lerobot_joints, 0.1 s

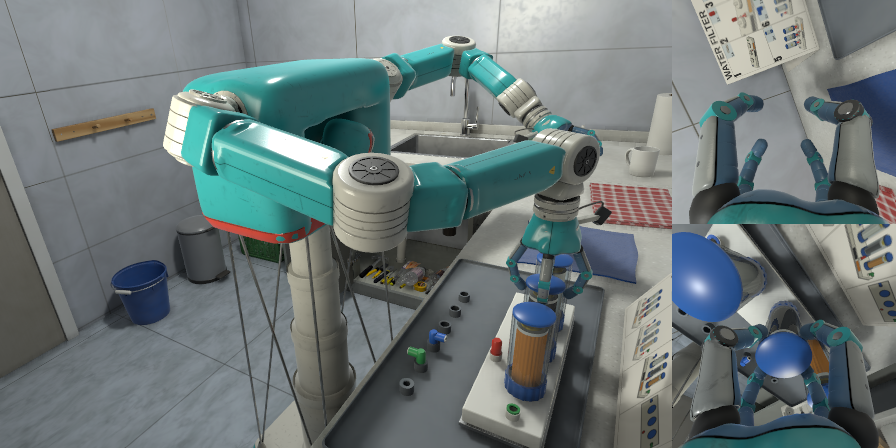R joints 76 20 -62 69 74 -93 145, 517 -51 170, 1 1 -100, 10 -100 -1, 51, tips 0 -32 123, 32 0 123, 0 33 123, -33 0 123. L joints 52 93 -64 125 -134 26 -89, 501 336 263, 75 -33 -57, -66 -39 -64, 62, tips 0 37 123, 38 0 123, 0 -38 123, -38 0 123. Torso joints 528. Base. Camera 603 -714 566, -54 74 -40, 82 56 -7
{"right_j1.pos": 75.5, "right_j2.pos": 20.4, "right_j3.pos": -62.5, "right_j4.pos": 69.4, "right_j5.pos": 74.4, "right_j6.pos": -92.8, "right_j7.pos": 144.7, "right_grip.pos": 41, "right_thumb_x.pos": 0.0, "right_thumb_y.pos": -32.2, "right_thumb_z.pos": 122.6, "right_index_x.pos": 32.0, "right_index_y.pos": 0.0, "right_index_z.pos": 122.8, "right_middle_x.pos": 0.0, "right_middle_y.pos": 32.6, "right_middle_z.pos": 122.8, "right_ring_x.pos": -32.9, "right_ring_y.pos": 0.0, "right_ring_z.pos": 122.6, "left_j1.pos": 52.3, "left_j2.pos": 93.3, "left_j3.pos": -64.4, "left_j4.pos": 124.7, "left_j5.pos": -134.4, "left_j6.pos": 26.3, "left_j7.pos": -89.0, "left_grip.pos": 49, "left_thumb_x.pos": 0.0, "left_thumb_y.pos": 37.5, "left_thumb_z.pos": 122.6, "left_index_x.pos": 37.9, "left_index_y.pos": 0.0, "left_index_z.pos": 123.1, "left_middle_x.pos": 0.0, "left_middle_y.pos": -37.8, "left_middle_z.pos": 123.2, "left_ring_x.pos": -38.3, "left_ring_y.pos": 0.0, "left_ring_z.pos": 122.9, "t1.pos": 528.2, "forward.pos": 0.0, "left.pos": 0.0, "turn_left.pos": 0.0}

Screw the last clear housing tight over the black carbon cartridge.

{"right_j1.pos": 75.4, "right_j2.pos": 20.4, "right_j3.pos": -62.1, "right_j4.pos": 69.5, "right_j5.pos": 74.1, "right_j6.pos": -93.2, "right_j7.pos": 148.2, "right_grip.pos": 29, "right_thumb_x.pos": 0.0, "right_thumb_y.pos": -19.1, "right_thumb_z.pos": 118.2, "right_index_x.pos": 12.6, "right_index_y.pos": 0.0, "right_index_z.pos": 116.8, "right_middle_x.pos": 0.0, "right_middle_y.pos": 12.2, "right_middle_z.pos": 115.4, "right_ring_x.pos": -12.1, "right_ring_y.pos": 0.0, "right_ring_z.pos": 115.2, "left_j1.pos": 52.2, "left_j2.pos": 93.3, "left_j3.pos": -64.4, "left_j4.pos": 124.7, "left_j5.pos": -134.4, "left_j6.pos": 26.3, "left_j7.pos": -89.0, "left_grip.pos": 49, "left_thumb_x.pos": 0.0, "left_thumb_y.pos": 37.6, "left_thumb_z.pos": 122.7, "left_index_x.pos": 37.6, "left_index_y.pos": 0.0, "left_index_z.pos": 123.2, "left_middle_x.pos": 0.0, "left_middle_y.pos": -37.1, "left_middle_z.pos": 123.2, "left_ring_x.pos": -37.7, "left_ring_y.pos": 0.0, "left_ring_z.pos": 122.9, "t1.pos": 528.2, "forward.pos": 0.0, "left.pos": 0.0, "turn_left.pos": 0.0}
